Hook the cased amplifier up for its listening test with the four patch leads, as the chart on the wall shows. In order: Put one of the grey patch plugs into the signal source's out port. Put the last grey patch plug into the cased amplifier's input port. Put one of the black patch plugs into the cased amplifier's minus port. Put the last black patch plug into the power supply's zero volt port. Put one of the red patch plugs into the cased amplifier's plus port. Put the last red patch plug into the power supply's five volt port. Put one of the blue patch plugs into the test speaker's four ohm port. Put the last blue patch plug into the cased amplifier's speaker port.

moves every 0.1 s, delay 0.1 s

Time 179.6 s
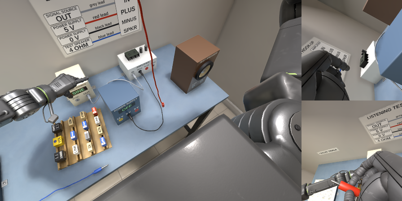C558 R484513315434535433447541574002t514527590i515547592m505538553r492536547l482535543e583538327 L427615339504584555434543439061t513511603i513411604m505463562r492466556l482467550e382557239 E468557

hold
hold
hold
hold
hold
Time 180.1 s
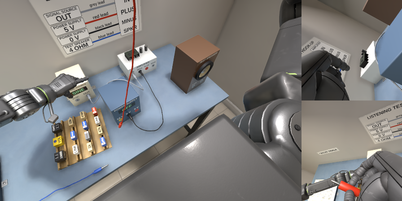C558 R484513315434535433447541574002t514527590i515547592m505538553r492536547l482535543e583538327 L427615339504584555434543439061t513511603i513411604m505463562r492466556l482467550e382557239 E468557

hold
hold
hold
hold
Rt502505499i501495497
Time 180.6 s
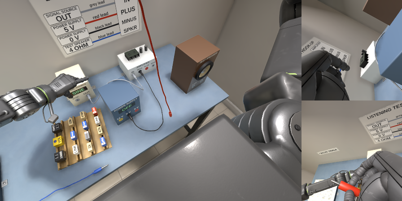C558 R484513315434535433447541574002t514527590i515547592m505538553r492536547l482535543e583538327 L427615339504584555434543439061t513511603i513411604m505463562r492466556l482467550e382557239 E468557

hold
hold
hold
hold
hold
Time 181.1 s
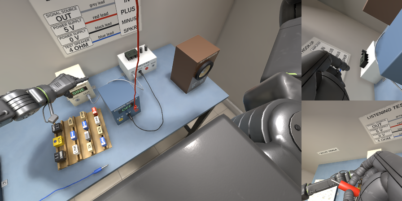C558 R484513315434535433447541574002t515527591i515547592m505538553r492536547l482535543e583538327 L427615339504584555434543439061t513511603i513411604m505463562r492466556l482467550e382557239 E468557

hold
hold
hold
hold
hold
